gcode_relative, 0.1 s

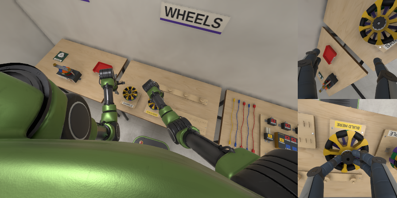R 473 66 136, 0 7 -100, -15 99 7, 22, tips 0 -20 145, 12 19 146, -12 19 146. L 489 405 217, 51 23 -83, -75 -34 -56, 126, tips 0 75 145, 12 -74 147, -12 -74 147. Base. Camera 91 19 1034, 39 11 -92, 27 -96 0

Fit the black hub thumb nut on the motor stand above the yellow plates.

T1 G91 G1 X-0.4 Y-0.2 Z-0.1 A-0.1 B0.0 C-12.6 S7.1
